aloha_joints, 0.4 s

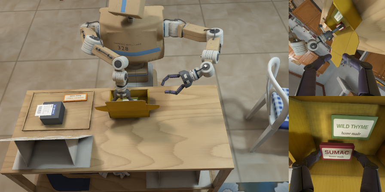R joints 121 -9 -118 64 -68 24 74, 510 -52 885, 24 0 -97, -1 100 -1, 78, tips 0 -48 146, 0 47 147. L joints 119 49 -103 76 -32 57 34, 518 191 1083, 15 -90 -40, 65 40 -64, 28, tips 0 23 146, 0 -22 147. Torso joints 370. Base. Camera 1354 117 2163, -59 -3 -81, 1 100 -4
[2.081, 0.860, -1.803, 1.330, -0.564, 0.995, 0.585, 0.22, 0.000, 0.023, 0.146, 0.000, -0.022, 0.147, 2.112, -0.162, -2.051, 1.115, -1.195, 0.419, 1.295, 0.62, 0.000, -0.048, 0.146, 0.000, 0.047, 0.147, 0.370, 0.000, 0.000, 0.000]

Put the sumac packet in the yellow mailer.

[2.082, 0.860, -1.803, 1.331, -0.564, 0.994, 0.585, 0.22, 0.000, 0.023, 0.146, 0.000, -0.022, 0.147, 2.056, -0.150, -2.051, 1.150, -1.169, 0.351, 1.322, 0.50, 0.000, -0.017, 0.141, 0.000, 0.001, 0.135, 0.370, 0.000, 0.000, 0.000]
